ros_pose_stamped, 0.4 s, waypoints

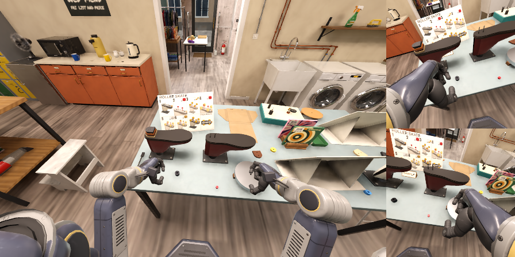R 363 -196 241, 9 40 -91, 98 -21 0, 29, tips 16 17 107, 16 77 107, 6 43 74, -10 40 66, -21 39 59. L 367 155 214, 5 -40 -91, -99 -12 0, 10, tips 17 -29 106, 18 -65 108, 6 -44 75, -10 -40 66, -21 -39 59. Base. Camera 114 7 737, 73 6 -69, 8 -100 0
right_pose: {position: {x: 0.3630, y: -0.1956, z: 0.2406}, orientation: {x: -0.761, y: -0.614, z: -0.165, w: 0.130}}
right_gripper: {position: 0.0287}
right_thumb: {thumb_x: 0.0161, thumb_y: 0.0166, thumb_z: 0.1069}
right_index: {index_x: 0.0162, index_y: 0.0774, index_z: 0.1073}
right_middle: {middle_x: 0.0063, middle_y: 0.0432, middle_z: 0.0742}
right_ring: {ring_x: -0.0103, ring_y: 0.0401, ring_z: 0.0657}
right_little: {little_x: -0.0215, little_y: 0.0394, little_z: 0.0594}
left_pose: {position: {x: 0.3666, y: 0.1547, z: 0.2140}, orientation: {x: 0.733, y: -0.647, z: 0.156, w: 0.138}}
left_gripper: {position: 0.0099}
left_thumb: {thumb_x: 0.0171, thumb_y: -0.0294, thumb_z: 0.1062}
left_index: {index_x: 0.0177, index_y: -0.0649, index_z: 0.1079}
left_middle: {middle_x: 0.0064, middle_y: -0.0437, middle_z: 0.0746}
left_ring: {ring_x: -0.0098, ring_y: -0.0401, ring_z: 0.0658}
left_little: {little_x: -0.0212, little_y: -0.0390, little_z: 0.0593}
base: {forward: 0.0000, left: 0.0000, turn_left: 0.000}

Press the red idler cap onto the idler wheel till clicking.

right_pose: {position: {x: 0.3631, y: -0.1960, z: 0.2405}, orientation: {x: -0.761, y: -0.614, z: -0.165, w: 0.131}}
right_gripper: {position: 0.0288}
right_thumb: {thumb_x: 0.0157, thumb_y: 0.0167, thumb_z: 0.1069}
right_index: {index_x: 0.0157, index_y: 0.0772, index_z: 0.1070}
right_middle: {middle_x: 0.0063, middle_y: 0.0433, middle_z: 0.0736}
right_ring: {ring_x: -0.0104, ring_y: 0.0403, ring_z: 0.0658}
right_little: {little_x: -0.0214, little_y: 0.0393, little_z: 0.0587}
left_pose: {position: {x: 0.3728, y: 0.0161, z: 0.1392}, orientation: {x: 0.650, y: -0.732, z: 0.136, w: 0.149}}
left_gripper: {position: 0.0101}
left_thumb: {thumb_x: 0.0171, thumb_y: -0.0293, thumb_z: 0.1062}
left_index: {index_x: 0.0169, index_y: -0.0653, index_z: 0.1078}
left_middle: {middle_x: 0.0064, middle_y: -0.0430, middle_z: 0.0742}
left_ring: {ring_x: -0.0098, ring_y: -0.0401, ring_z: 0.0656}
left_little: {little_x: -0.0210, little_y: -0.0390, little_z: 0.0593}
base: {forward: 0.0000, left: -0.0001, turn_left: 0.000}
